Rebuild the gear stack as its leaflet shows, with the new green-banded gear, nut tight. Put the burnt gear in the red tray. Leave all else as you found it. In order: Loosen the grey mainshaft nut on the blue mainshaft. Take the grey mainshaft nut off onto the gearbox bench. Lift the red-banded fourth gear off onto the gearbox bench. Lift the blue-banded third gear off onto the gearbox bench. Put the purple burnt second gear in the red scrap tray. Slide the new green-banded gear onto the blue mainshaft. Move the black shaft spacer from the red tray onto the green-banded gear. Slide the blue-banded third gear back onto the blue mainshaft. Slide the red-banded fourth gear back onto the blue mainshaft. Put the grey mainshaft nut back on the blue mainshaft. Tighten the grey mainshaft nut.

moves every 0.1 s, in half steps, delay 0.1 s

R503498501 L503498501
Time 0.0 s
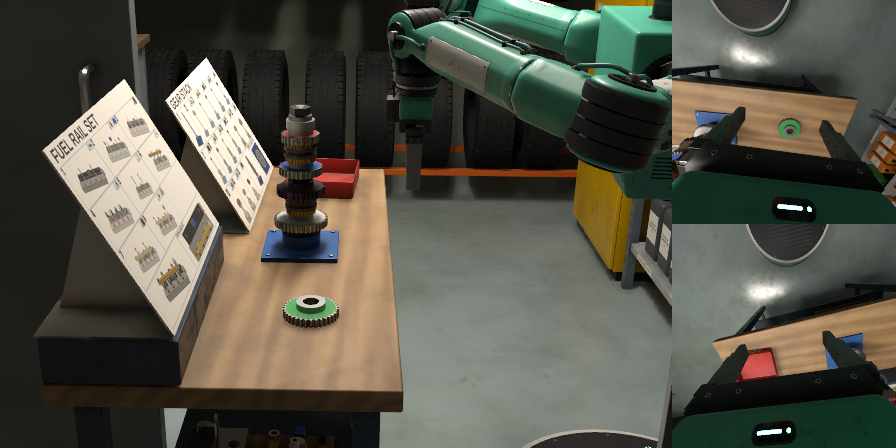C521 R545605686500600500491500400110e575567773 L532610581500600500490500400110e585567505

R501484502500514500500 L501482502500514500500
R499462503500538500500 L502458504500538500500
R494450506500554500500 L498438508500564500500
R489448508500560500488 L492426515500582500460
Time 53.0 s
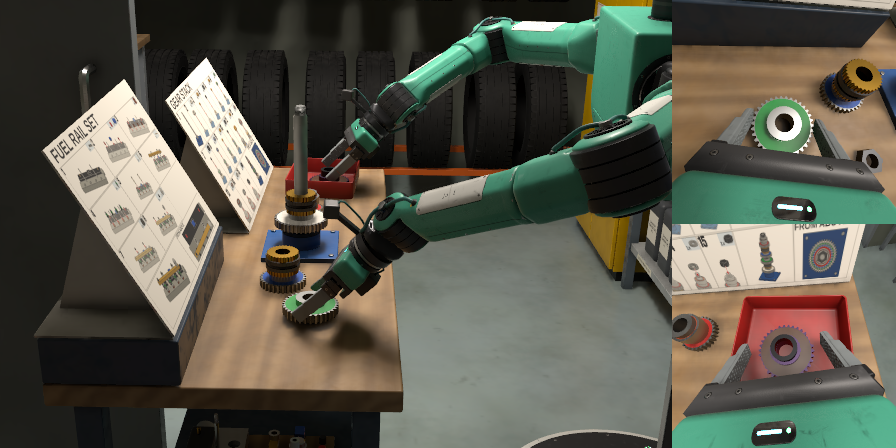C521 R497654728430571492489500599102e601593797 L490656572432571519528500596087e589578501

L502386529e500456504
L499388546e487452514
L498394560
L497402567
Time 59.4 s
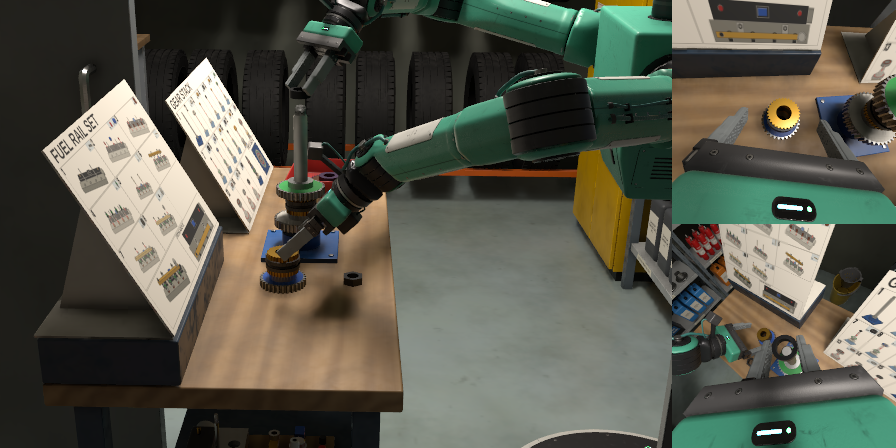C521 R486589639449571451431500573036e561561746 L484646600432571520528500596102e569569518

hold
hold
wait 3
L502498504
R503498505
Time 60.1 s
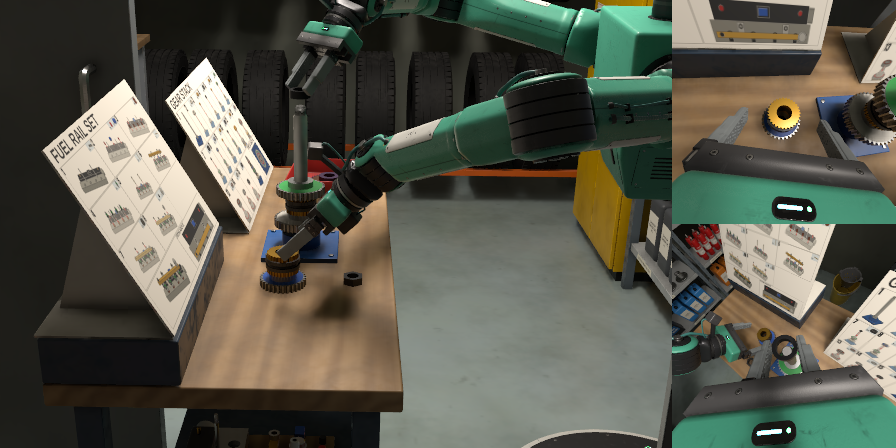C521 R486590638449571452431500573036e560561746 L484646600432571520528500596102e569569518

hold
hold
L504496503
hold
R505504502 L499508503
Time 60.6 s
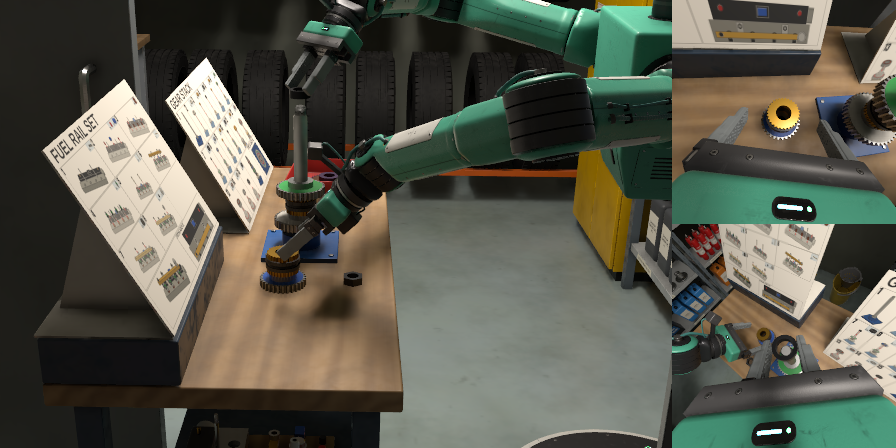C521 R486590639449571452431500573036e561561747 L484646600432571520528500596102e569569518

R505518502 L495528503
R503528501 L491548505
R501532502 L488560507
R503532501 L486556507
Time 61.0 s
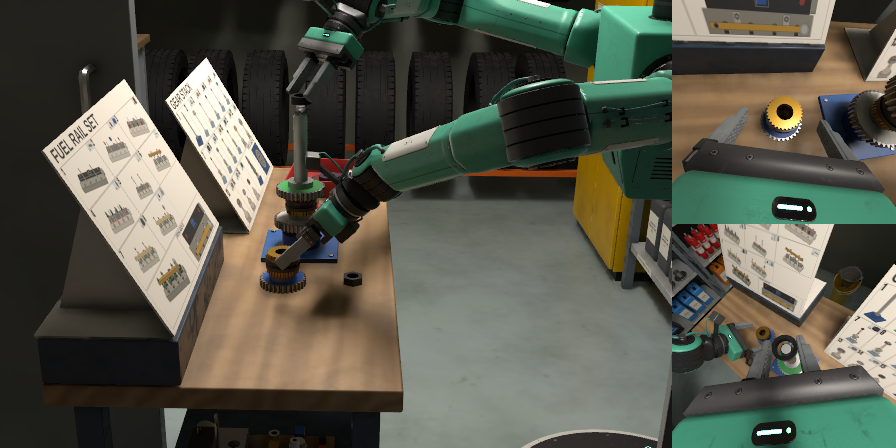C521 R486594639449571452431500573036e560563747 L482654601432571520528500596102e566574521

R504532503 L485544506
R504542503 L488526507
R504560503 L493512504
R504572503 L497502504501500502460
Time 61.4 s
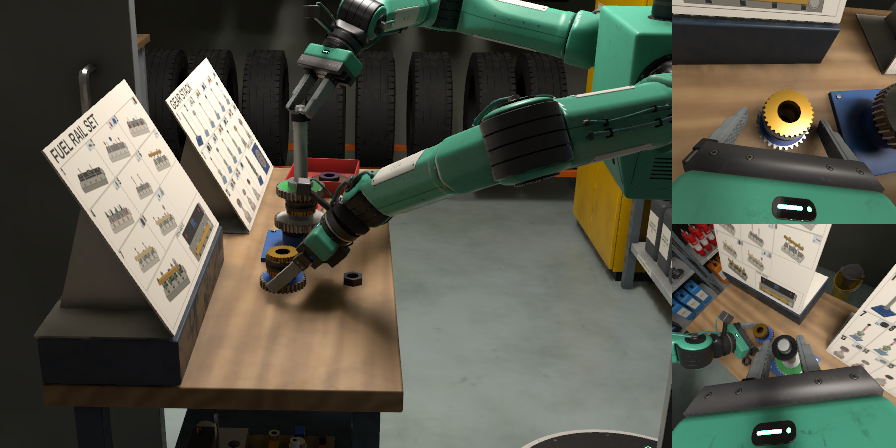C521 R486601639449571452431500573036e560566748 L479662602432571520528500596102e563578523

R504578503 L501500502500500500460
R504576503 L501498502500500500460
R504570503e496534497 L501496502498500501460
R504558503 L501496502498500501490e493496508
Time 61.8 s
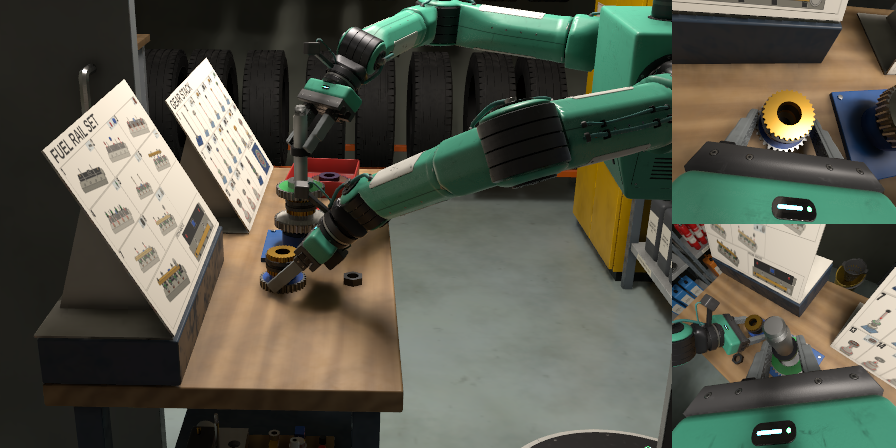C521 R486618639449571451431500573036e559575748 L478663602432571520528500596075e563579524

R504542503 L501498502500500500490e495498507
R504526503 L501494502500500500490e495496507
R504514503 L504492503e495496507
R504500503500500500518 L504474503
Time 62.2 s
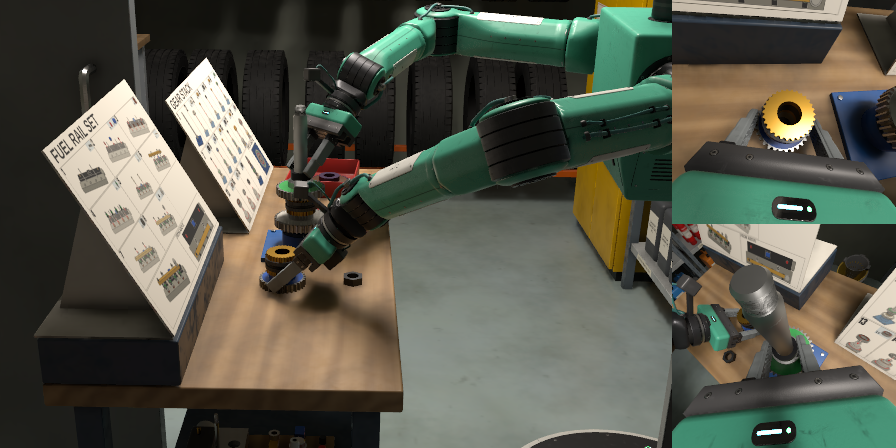C521 R486628639449571451431500573036e559580748 L478663602432571520528500596075e563578524

R504498503 L504448503
L503416505
R504492503 L506396506
R515484510 L506388511
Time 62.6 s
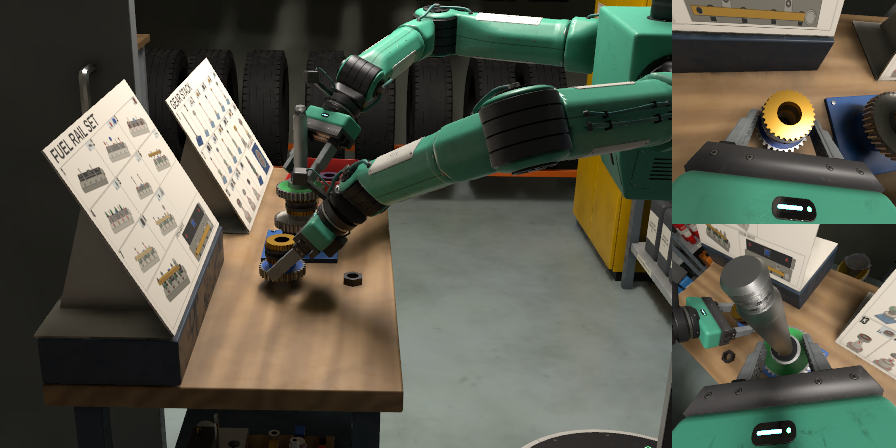C521 R486628639449571451431500573054e559580748 L478653602433572520528500596075e565570523

R529468525 L506388515
R541454544502500499540 L507392521
R551448561504500495540 L507394526
R544468570510500488540 L508394528e505450513
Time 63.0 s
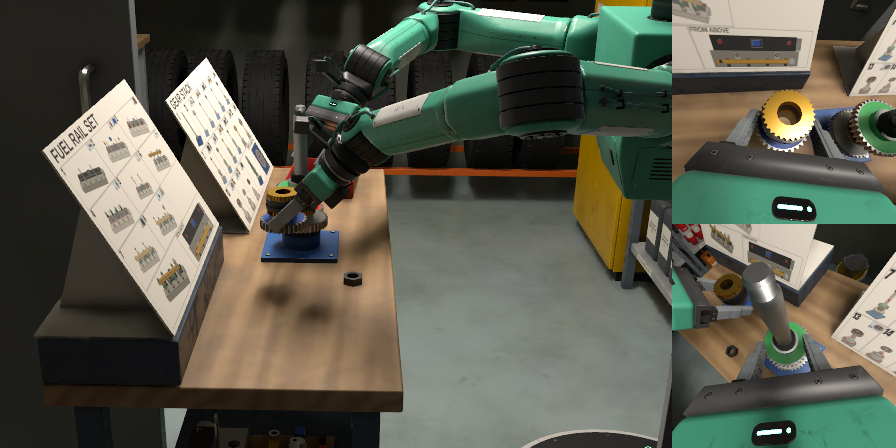C521 R492622645449572452431500573067e563575757 L479632605433572520528500596075e567559523

R521500570518498479521 L508392528e506448515
R501530565524498473500 L506396524e507452517
R489542565526500473500 L504396525e507456517
R488544563526500473500 L507400530e502458521
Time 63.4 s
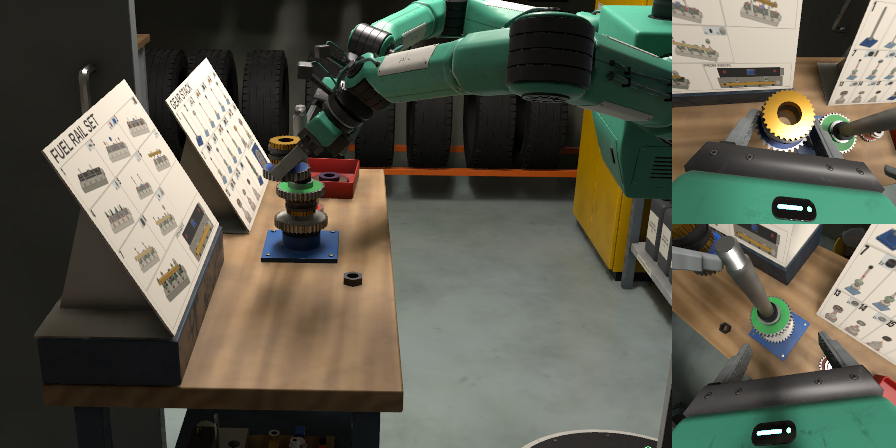C521 R495623660461584463431500572098e565572760 L480611610433572519528500596075e569548525

R488542563525500471500 L510400540e499456528
R491542564525500471500 L514414556e490458541
R491542564526500473500 L516430573e481462553
R489542565528500472500 L519454587e471468565
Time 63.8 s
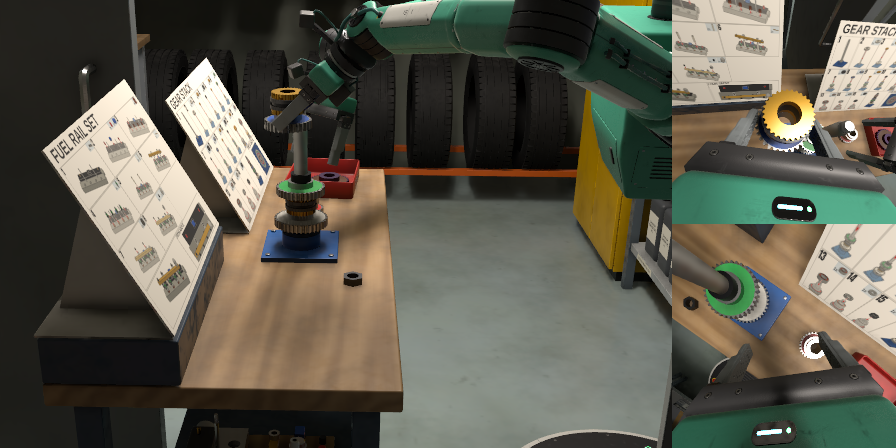C521 R491633673480596480431501572098e562572755 L481594620433571520528500596075e568539533

R488544563528500472500 L518474594e468474571
R490550553522500477500 L517488584e470484568
R495556537515500485500 L516492569e475490556
R501546520510500493500 L514494543e483496536
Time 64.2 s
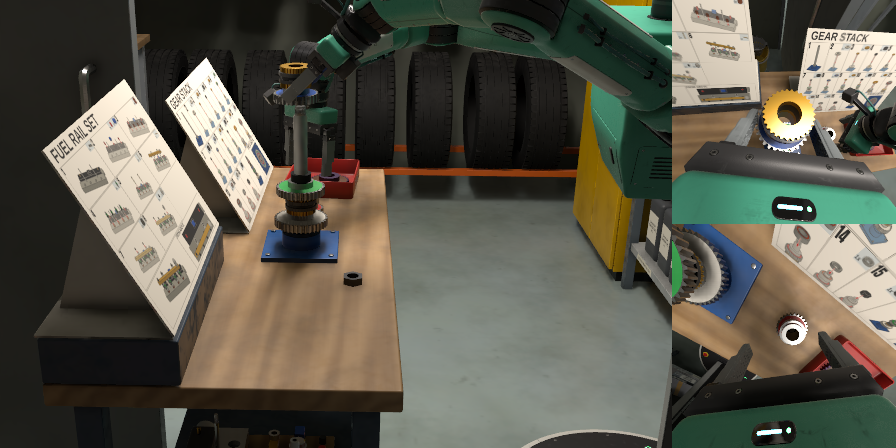C521 R488643685498600497431501572098e559576748 L484590638433572519528500596075e563534546

R502520508 L509492518e491500518
R503502501 Le497502506
hold
hold
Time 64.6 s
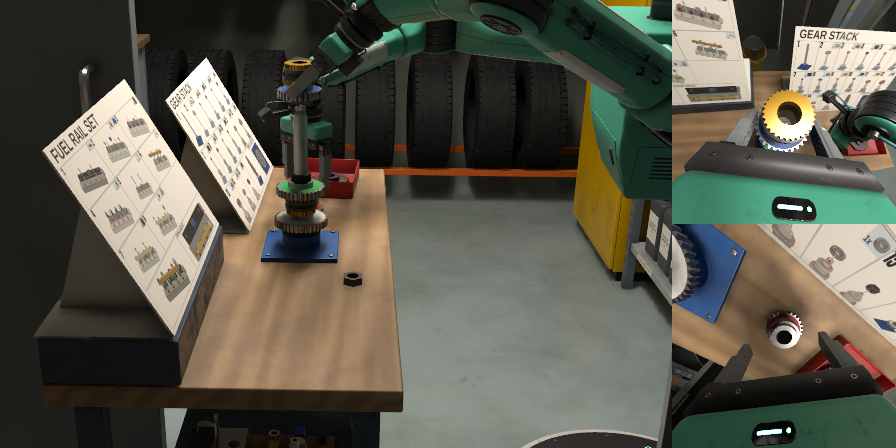C521 R488648686500600500431500572098e558577747 L485590642433571520528500596075e562534548

R503498501500500500500 L504494500499500503500
hold
hold
L504492500501500502500
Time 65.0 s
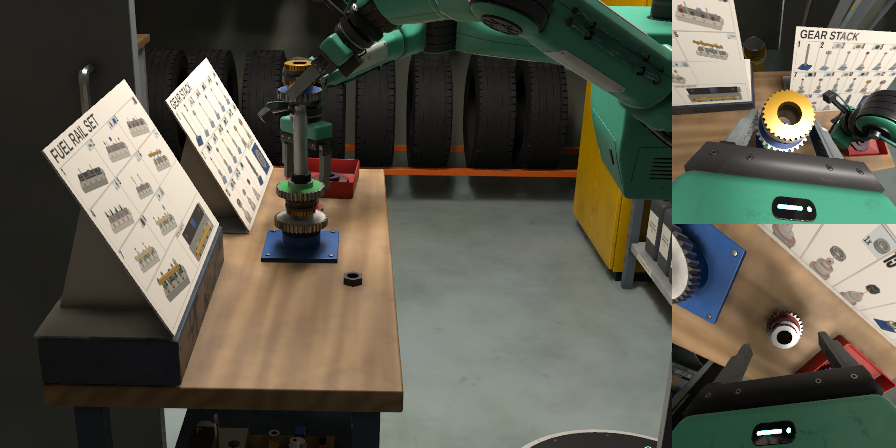C521 R487648686500600500431500572098e558577747 L484590642432571519528500596075e562534548

hold
hold
R504496500
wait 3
R502516499 L506504499
R503536501 L506518499
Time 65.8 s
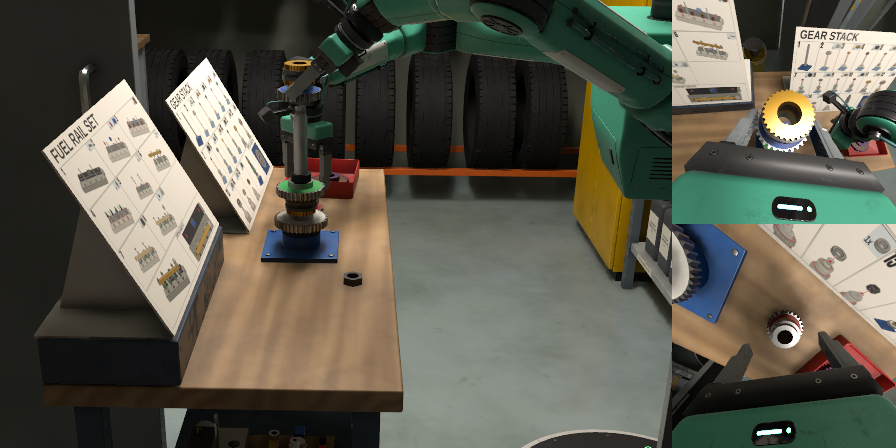C521 R488649686500600500431500572098e558578747 L484591642432571520528500596075e562534548

R503554501 L506526499
R503556501 L504524500
R504550500 L504522500
R503536501 L506524499
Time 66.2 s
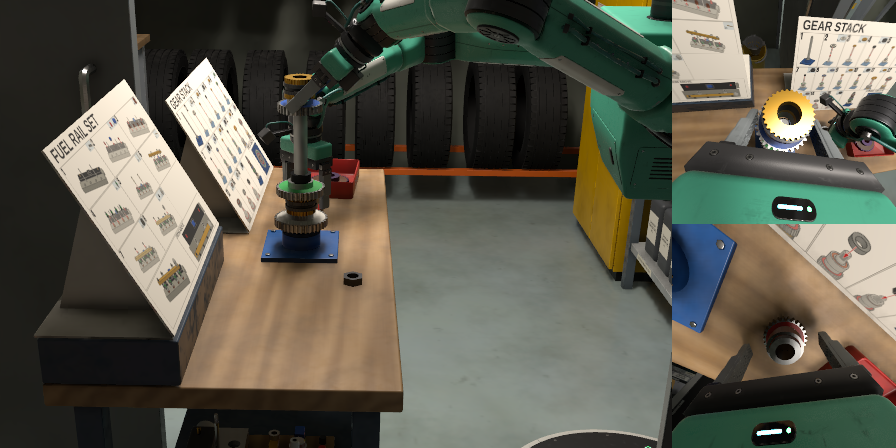C521 R487660686500600500431500572098e558583746 L484597642432571520528500596075e560537548

R504520503 L507538501e486518507
R503508501500500500460 L504554500e482526509
R503502501500500500460 L504566500e478534509
R504500500500500500460 L504568500e478538509
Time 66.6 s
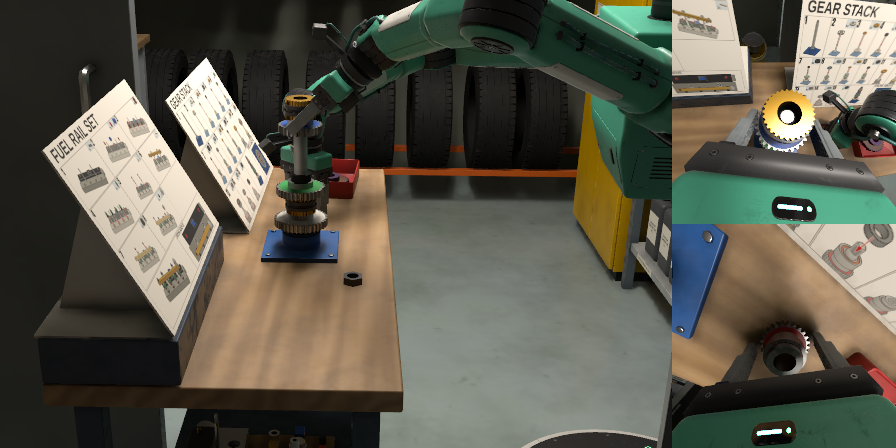C521 R487664686500600500431500572066e557586745 L485610642432571520528500596075e557542548

R504498500500500500460 L504562500e480536509
R504498500500500500490 L504554500e481536508
R504498500500500500490 L504538500e486528507
R504498500500500500490 L506526499e491518505
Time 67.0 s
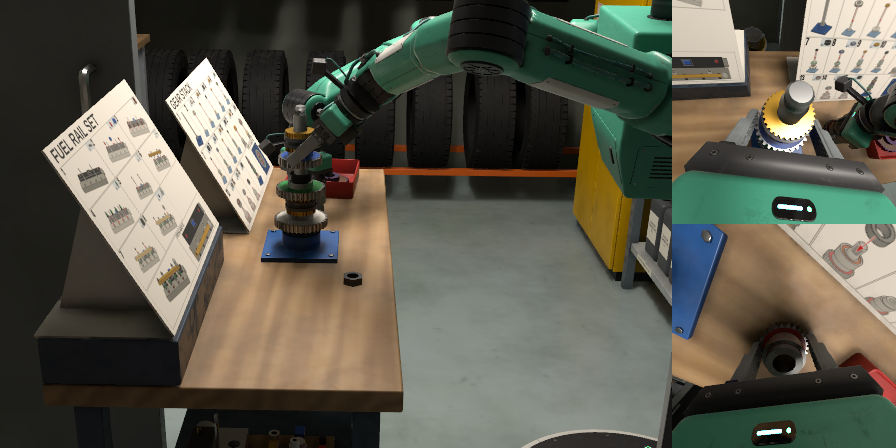C521 R487664686500600500431500572066e557586745 L485623642432571520528500596075e553549550

R504494500 L504510500
R503488501 L504506500500500500518
R503470501
R502450499 L504498500
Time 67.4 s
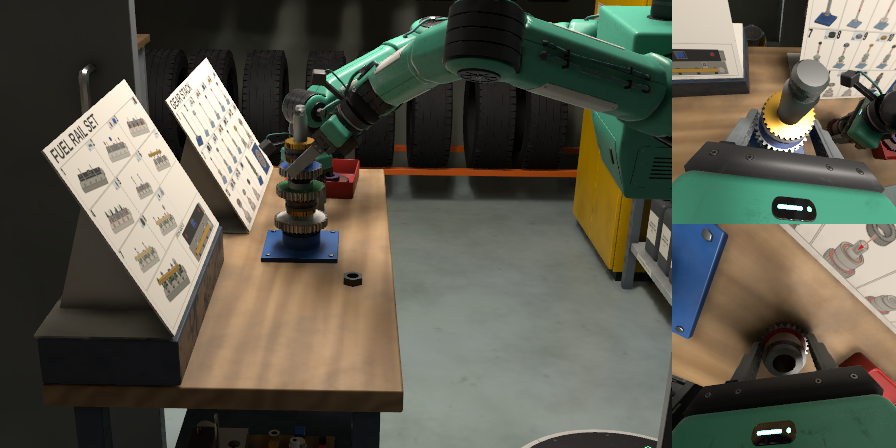C521 R488662686501600500431500572066e557585745 L485625642432571520528500596093e553550550

R501432497 L504496498
R503420496 L505494497
R501414493 L526480493
R502416487 L547464486
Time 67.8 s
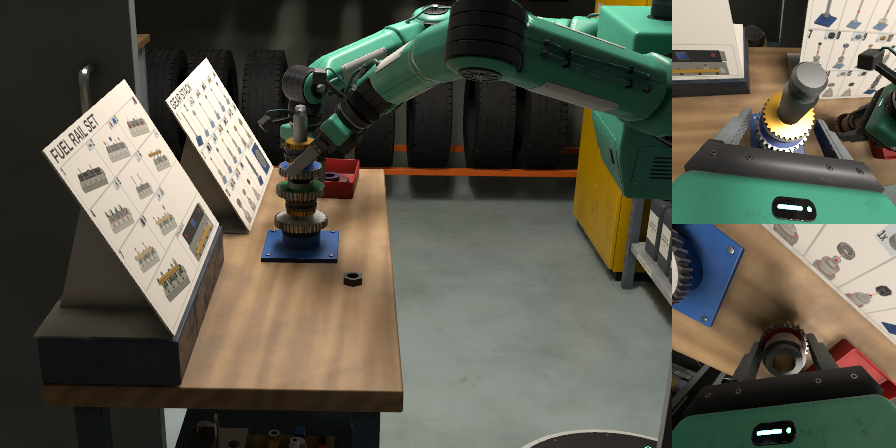C521 R488650686500600500431500572066e558580746 L485625641432571520528500596093e553550549

R504418482 L562454481504496498500
R504418478 L563456478508490494467
R500420475 L552476475519476485500
R499422476 L537500471530460475500
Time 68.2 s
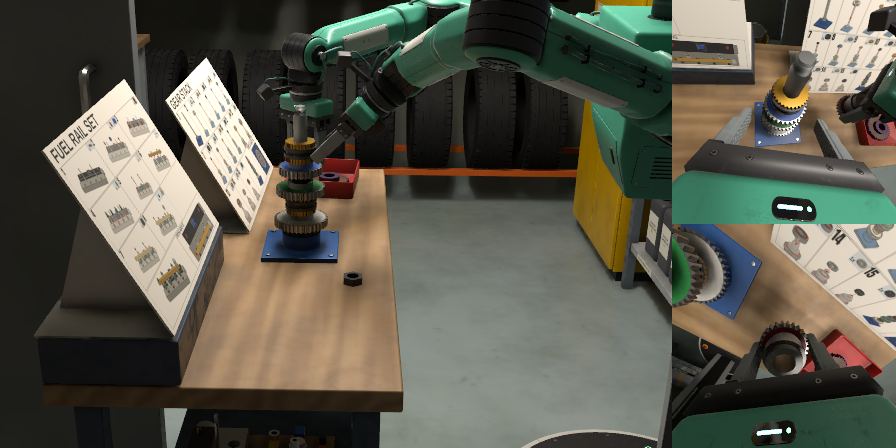C521 R488634682500600500431500572066e558572744 L497616637433572519523495597083e558545543

R499424473 L524524465539444468500e504526473
R500424475 L519538463546432462500e500534475
R502422474 L516542462545424460500e499540476
R505422475 L516544462543420461500e498544479
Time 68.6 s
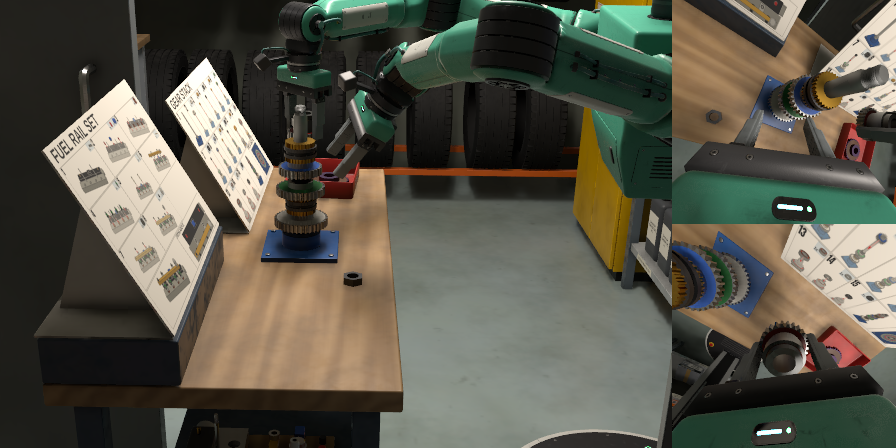C521 R487616675501600500431500572066e557562738 L502623629447583515468463587060e560552535

R504422473 L515544460538418461500e498538483
R502424474 L514542463535416463500e499532485
R501426468 L516542462530414463500e497532490
R502432461 L514542463527412465500e497532490
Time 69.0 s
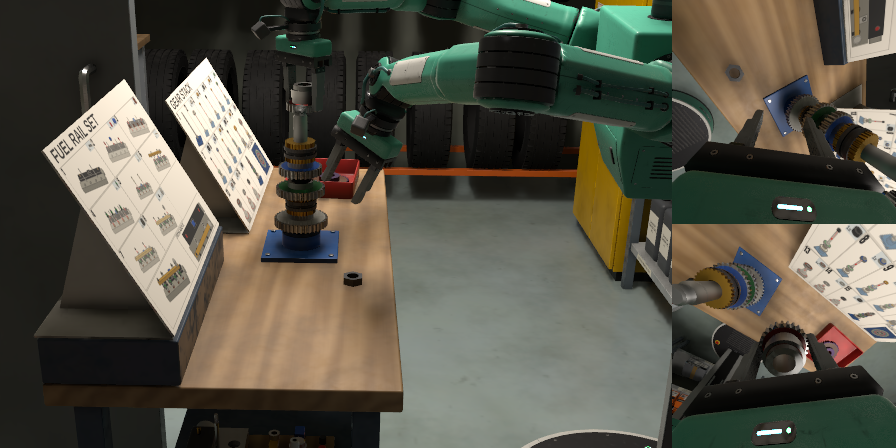C521 R487601669500600500431500572066e557555731 L505633620463592510416462538060e561559531

R502440449 L514542463523410467500e498526492
R502452440 L516542462520410469500
R500466432 L516540462514408470500
R501478429 L516540462509406470500e494522501
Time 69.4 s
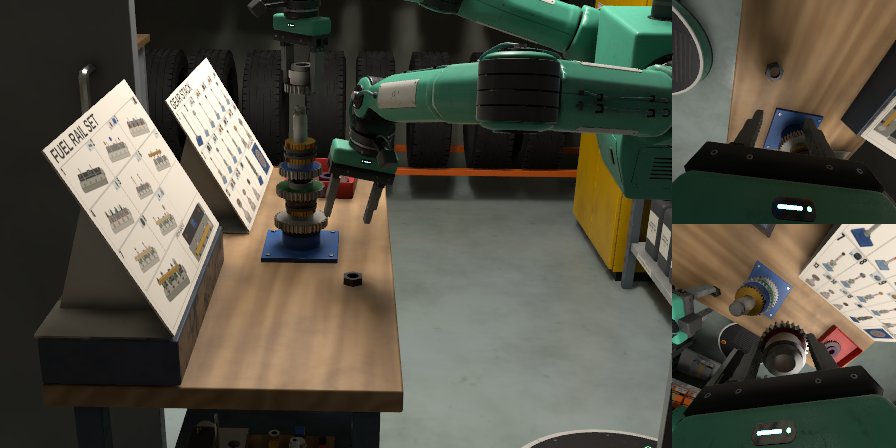C521 R487592656500600500431500572066e557551717 L508642612480598506406483471060e561565528

R501488429 L514544463506406472500e493518504
R501494434 L515548465502410474500e493522504
R503498446498500501500 L513554473499430480500e490526507
R505498463 L509554482498454488500
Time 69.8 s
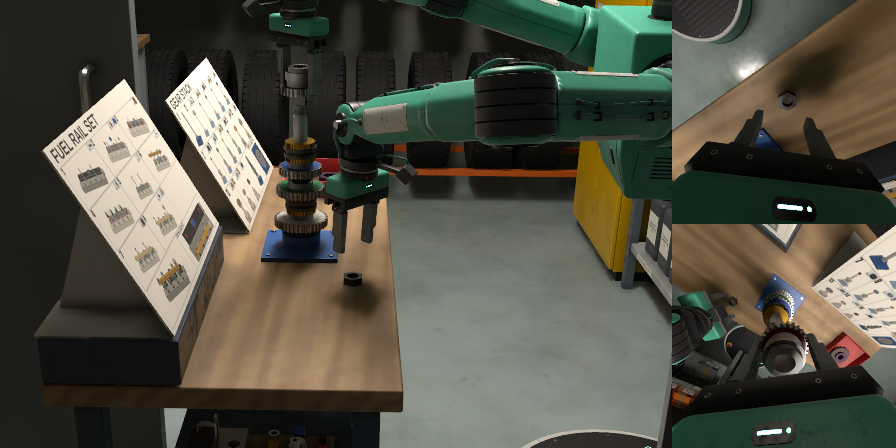C521 R486591643500600501431500572066e557552705 L510651605496600501436498424060e560568528

R505496484 L506536494499476494500
L504512500499492498500
hold
hold
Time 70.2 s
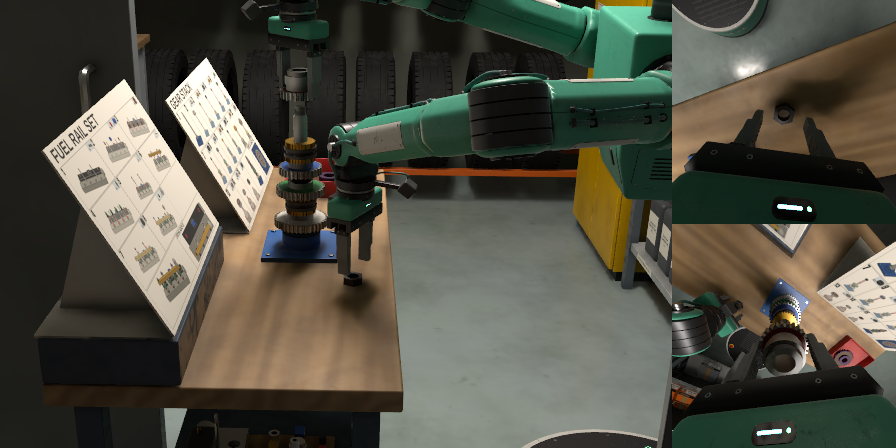C521 R486591640500600500431500572066e557552699 L510658603500600500448500414060e559571529

hold
hold
hold
hold
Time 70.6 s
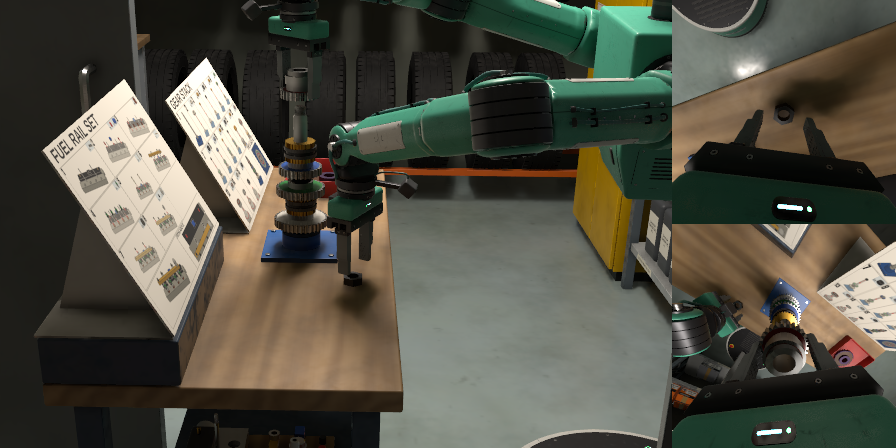C521 R486591639500600500431500572066e557552699 L510658603500600500448500414060e559571529

R506494506
hold
hold
hold
R505510502 L501510502
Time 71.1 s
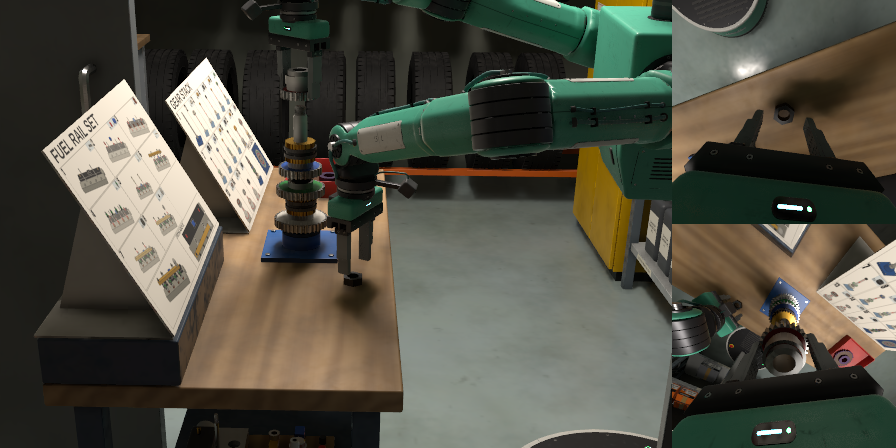C521 R486591640500600500431500572066e557552700 L510658603500600500448500415060e559571529

R507522501 L500524504
R506530503 L500530504
R505526504 L499528503
R505526504 L501516502
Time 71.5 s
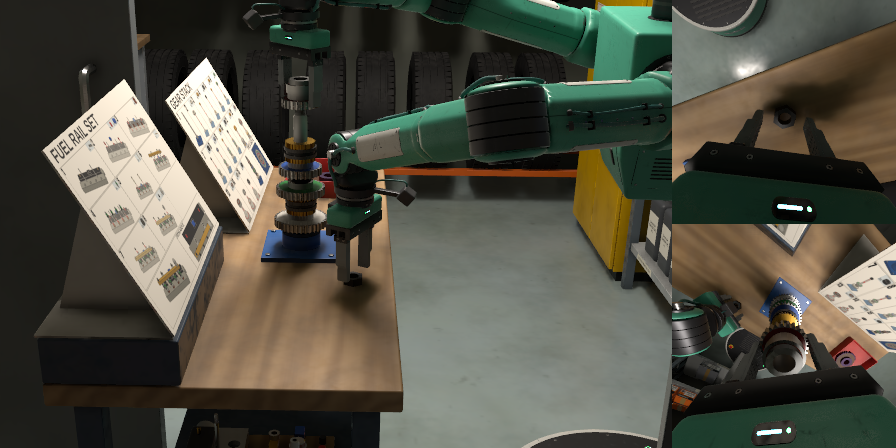C521 R487596640500600500431500572066e556555702 L510662604500600500448500415060e558574530

R505528502 L503506501500500500460
R505538502 L504502500500500500460
R505546502 L503500501500500500460
R505540504 L504498503500500500463
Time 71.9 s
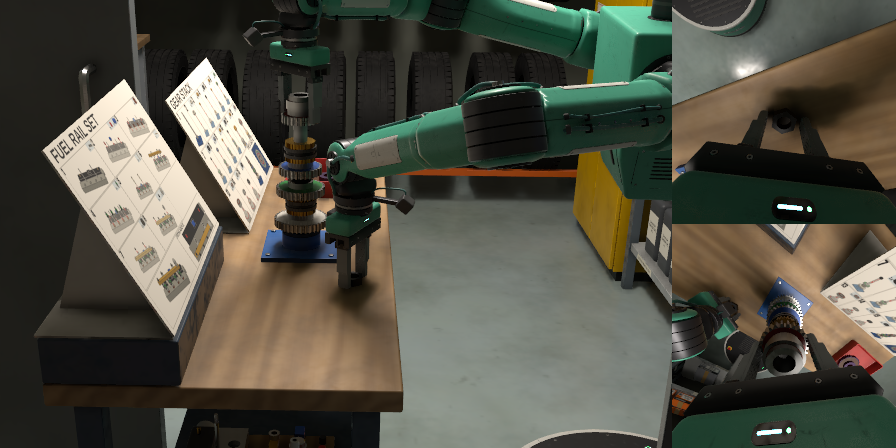C521 R486605640500600500431500572066e555559705 L510665603500600500448500415031e558575530

R505528504
R505512502
R505506502500500500518
L503494501
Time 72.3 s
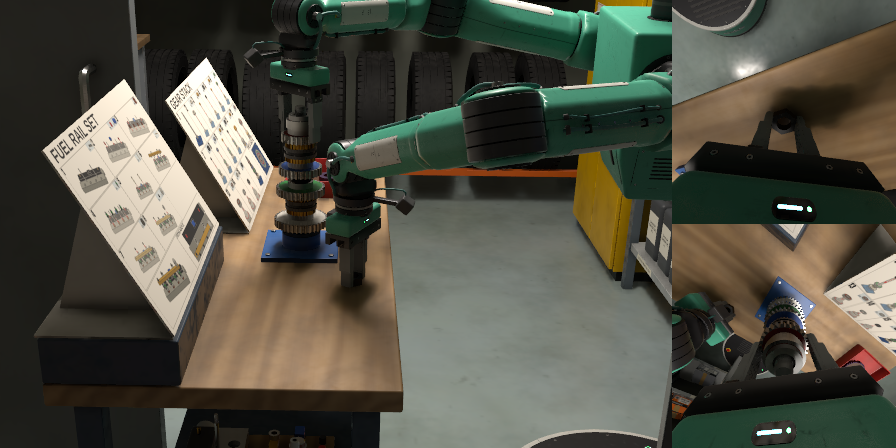C521 R486611640500600500431500572066e554562705 L510665603500600500448500415031e558575530

R504500503 L501486502
R502498504 L501460502e501480502
R504492503 L502432504500496500500e504466500
R504466503 L501408506498484501500e506462499
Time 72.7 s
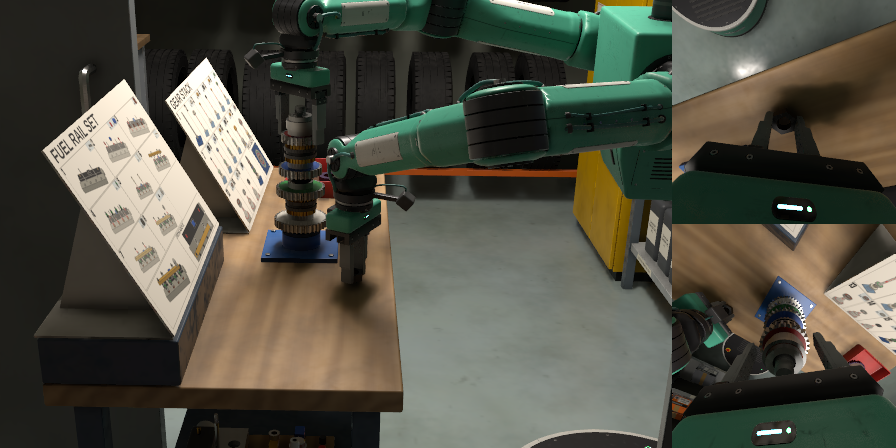C521 R486612640500600500431500572084e554562705 L510660603500600500448500414031e559571530

R505438504 L498398510500470500500e505458504
R506412506 L494398514500448500500
R507404514500500500515 L491404521500432500500
R518426547 L490412524500424500500
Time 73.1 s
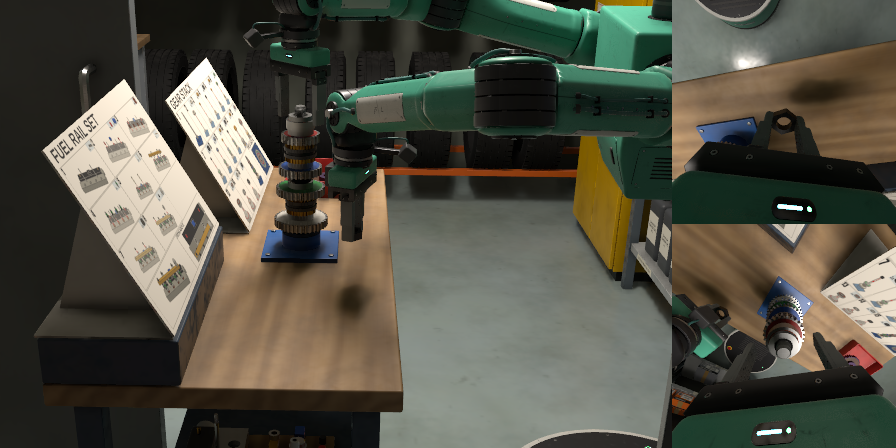C521 R487598640500600500431500572084e556554703 L509640606500600500475500403031e560562531

R528464583e507470589 L488418524500422500500e496458527
R532488607 L489420526500420500500e495454530
R534498611500500500500 L489418526498420501500e495458530
R536504610 L489420522500420500500e497460529
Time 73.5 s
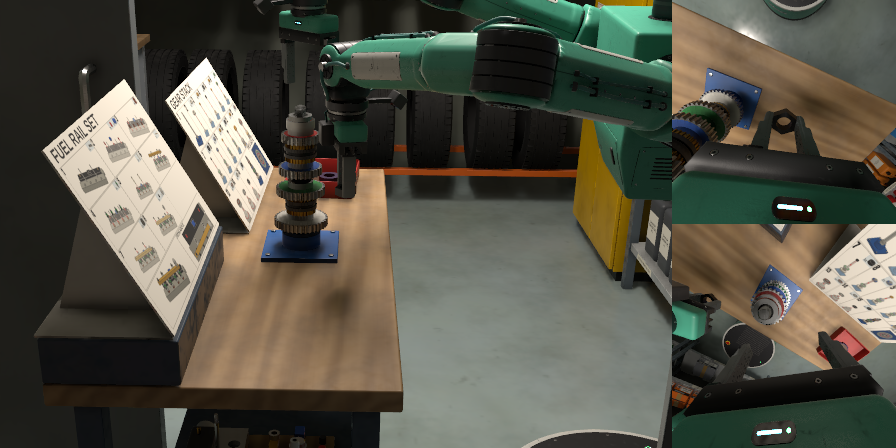C521 R491591654500600500431500572099e558549719 L506625610500600500525500403031e560555534

R536506606 L489422522500420500500e497458533
R536506606 L489420522500420500500e497456538
R535504608 L487420527500420500500e497456542
R536504610 L480422540500424500500e492458554
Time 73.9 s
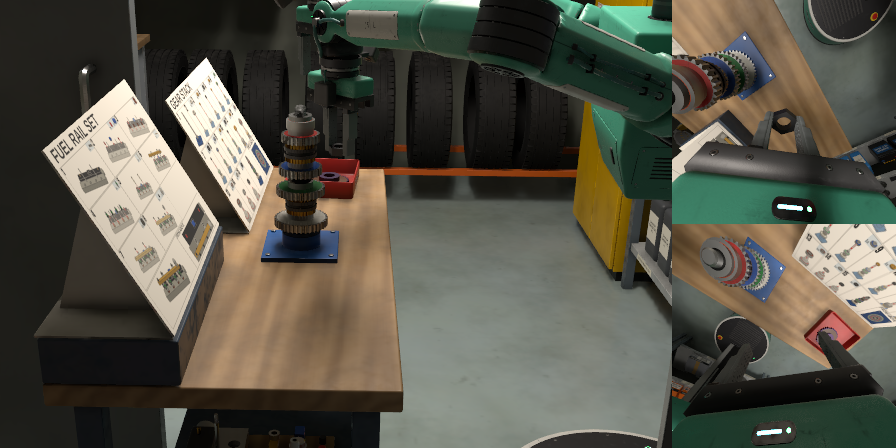C521 R498592677500600500431500572099e563549743 L503608614500600500575500434031e560545540

R537504607500500500500 L474428553500430500500e485462569
R533504596 L466440563500444500500
R526502579 L460458569498460501500
R515500546 L453474574499478503500
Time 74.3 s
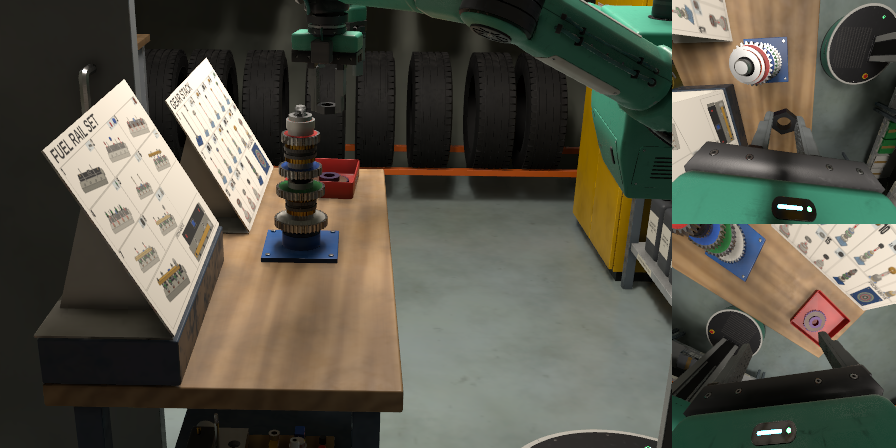C521 R504593699499600500431500572099e572550763 L497593625501600500598499479031e558537553

L454488576501490502500
L466498556
R503498496 L478504532
L492506511
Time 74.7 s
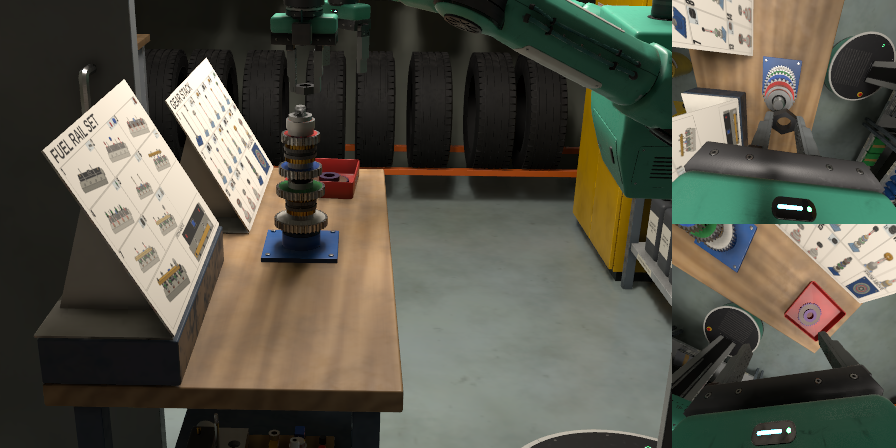C521 R506593705500600500431500572099e575551767 L487590641501600500599499490031e552538573

L502508504
L502508499
L502508499e498504508
L502510499
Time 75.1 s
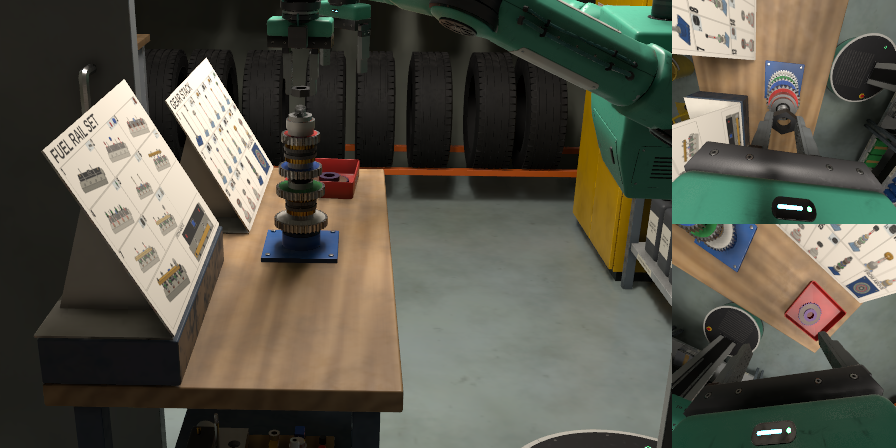C521 R506593705500600500431500572099e575551768 L486592642500600500599500489031e551539573

L504508498
L504504498
hold
hold
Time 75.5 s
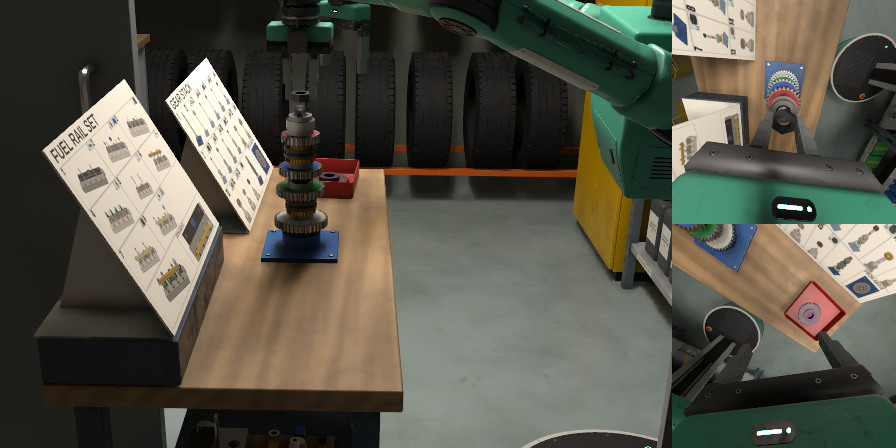C521 R506593705500600500431500572099e575551767 L486594642500600500599500489031e551539573

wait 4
R500498496 L502498495
hold
hold
L504498498
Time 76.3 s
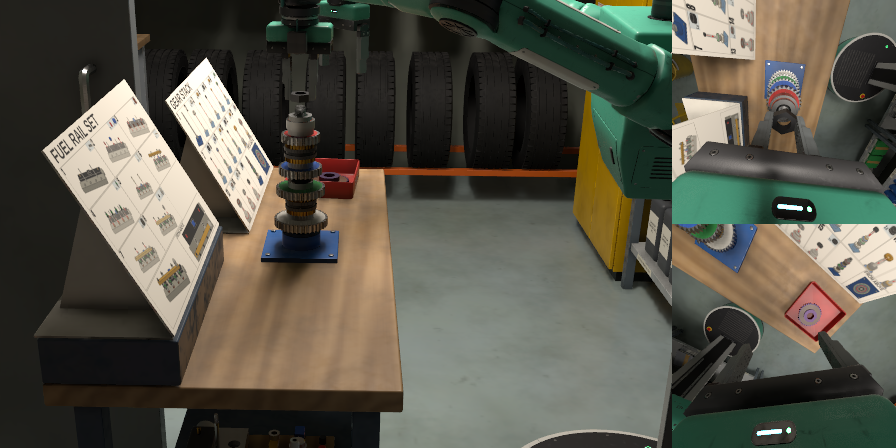C521 R505593705500600500431500572099e575551767 L486594641500600500599500489031e551539573

R504498498
hold
L504506498
L502516499
L502522499
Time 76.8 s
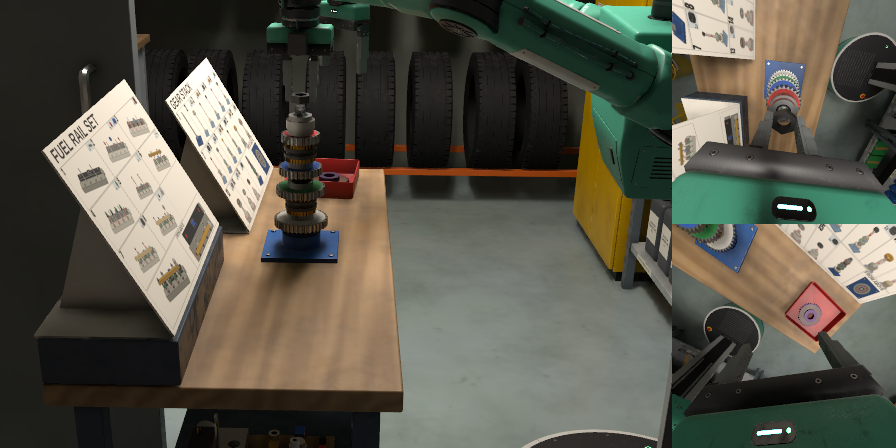C521 R506593704500600500431500572099e575551767 L486596641500600500599500489031e551540572

L503522501
L504516498
L504506498500502500500
L504504498500536500500
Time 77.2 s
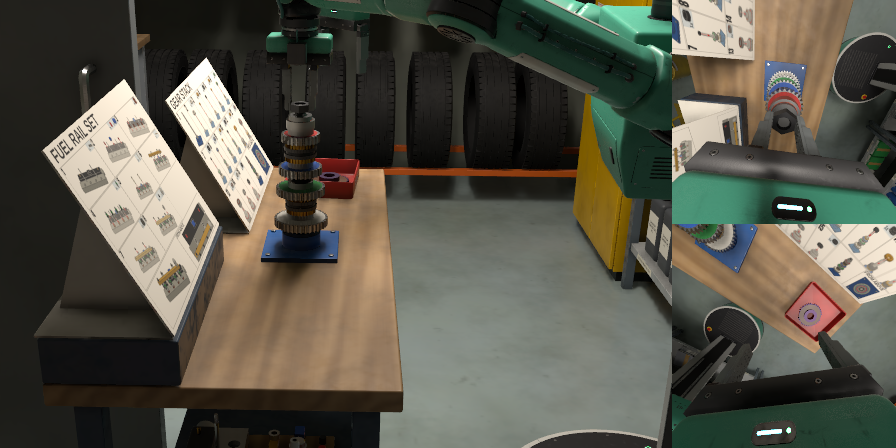C521 R506593705500600500431500572099e575551767 L486599642500600500599500489031e550541572

L504504498500582500500e492518502
L504504498500606500500
L504504498500612500500e491520500
L504504498500614500500
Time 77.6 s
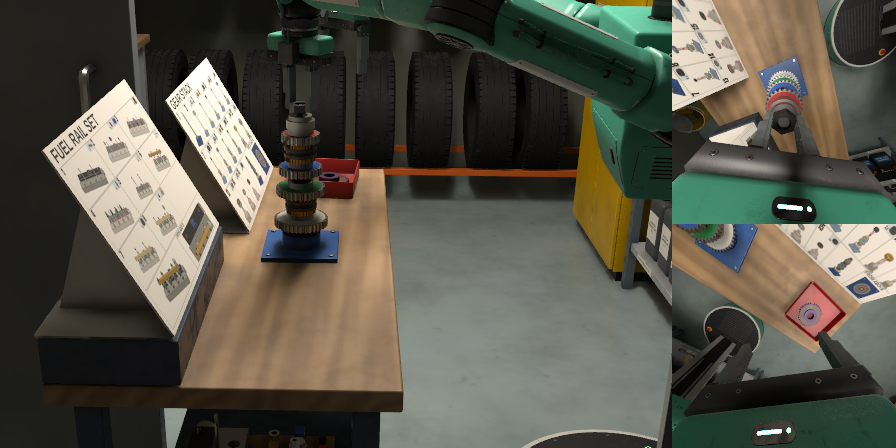C521 R506593704500600500431500572099e575551767 L486599641500600500570500429031e549544571

L504504498500614500500
L504504498500614500500e491524500
L504504498500614500500
L504504498500614500500e492520502
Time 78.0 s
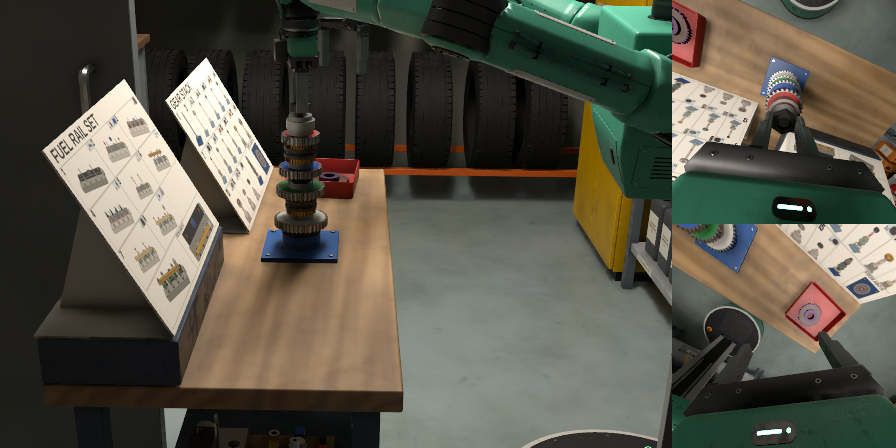C521 R506593704500600500431500572099e574551767 L486599641500600500505500400031e548547570

L504504498500614500500
L504504498500614500500
L504504498500614500500e491520505
L502504499500614500500
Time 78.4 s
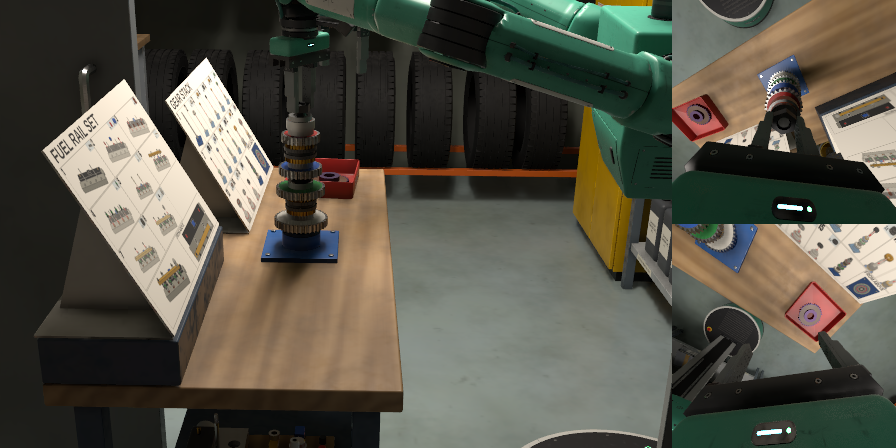C521 R506593704500600500431500572099e575551767 L486599641500600500423500436031e547551569

L504504500500614500500e494516506
L504504500500614500500
L504504500500614500500e494514506
L504504500500614500500
